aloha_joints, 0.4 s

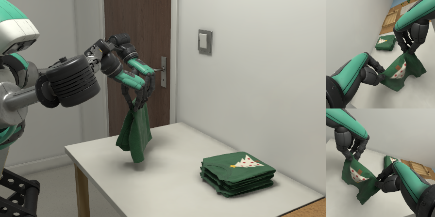R joints 126 35 -94 116 73 -82 93, 498 -19 224, 5 14 -99, 99 -13 3, 1, tips 19 37 125, 22 53 126, 4 53 125, -13 47 122, -28 49 110. L joints 87 45 -53 103 82 -78 18, 547 91 224, -6 -14 -99, -79 61 -4, 3, tips 13 -34 125, 21 -51 126, 5 -53 126, -13 -48 122, -28 -49 109. Torso joints 184. Base. Camera 285 -1195 593, 24 92 -30, 97 -25 1
[1.519, 0.778, -0.920, 1.791, 1.428, -1.370, 0.307, 0.03, 0.013, -0.034, 0.125, 0.021, -0.051, 0.126, 0.005, -0.053, 0.126, -0.013, -0.048, 0.122, -0.028, -0.049, 0.109, 2.199, 0.617, -1.647, 2.032, 1.277, -1.431, 1.628, 0.01, 0.019, 0.037, 0.125, 0.022, 0.053, 0.126, 0.004, 0.053, 0.125, -0.013, 0.047, 0.122, -0.028, 0.049, 0.110, 0.184, 0.000, 0.000, 0.000]

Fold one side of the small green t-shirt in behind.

[1.545, 0.742, -0.961, 1.863, 1.291, -1.395, 0.568, 0.00, 0.019, -0.073, 0.106, 0.019, -0.028, 0.115, 0.005, -0.041, 0.120, -0.013, -0.047, 0.122, -0.028, -0.049, 0.109, 2.160, 0.758, -1.631, 2.036, 1.291, -1.299, 1.353, 0.00, 0.020, 0.074, 0.106, 0.019, 0.030, 0.116, 0.004, 0.044, 0.121, -0.013, 0.047, 0.122, -0.028, 0.049, 0.110, 0.184, 0.000, 0.000, 0.000]
